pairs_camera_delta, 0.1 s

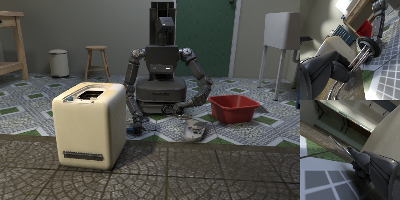R -64 262 1700, 18 94 -30, -12 -28 -95, 0, tips 54 81 67, 19 39 47, 5 25 51, -8 21 48, -23 31 59. L 173 98 1655, -48 86 19, 88 45 15, 0, tips 15 -32 103, 17 -47 105, 5 -42 104, -10 -37 101, -22 -43 92. Base. Camera 779, 0 -95 -31

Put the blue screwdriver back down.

R: position x=+0 y=-1 z=+1 rotation rx=-0.6 ry=+0.4 rz=-1.3 thumb thumb_x=-1 thumb_y=+0 thumb_z=+0 index index_x=+0 index_y=+2 index_z=-1 middle middle_x=-1 middle_y=+3 middle_z=-2 ring ring_x=-1 ring_y=+3 ring_z=-4 little little_x=+0 little_y=+1 little_z=-3 | L: position x=+11 y=+4 z=-4 rotation rx=+10.8 ry=-7.6 rz=+0.9 thumb thumb_x=+2 thumb_y=-40 thumb_z=-30 index index_x=-2 index_y=+21 index_z=-11 middle middle_x=-1 middle_y=+12 middle_z=-7 ring ring_x=+0 ring_y=+2 ring_z=-1 little little_x=+1 little_y=+3 little_z=-1 | base forward=+0 left=+0 turn_left=+0.0
